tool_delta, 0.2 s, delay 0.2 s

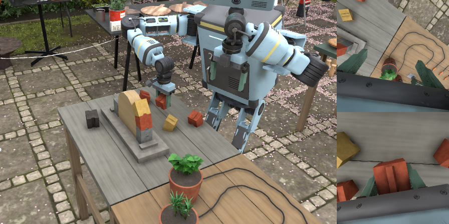R 2 864 1401, -1 100 0, -73 -1 69, 55. L 231 552 1054, 0 100 0, 75 0 -66, 110. Base. Camera 1771, 2 55 84, 100 -3 0

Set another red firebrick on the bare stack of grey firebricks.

R535526463500500467490 L500500500
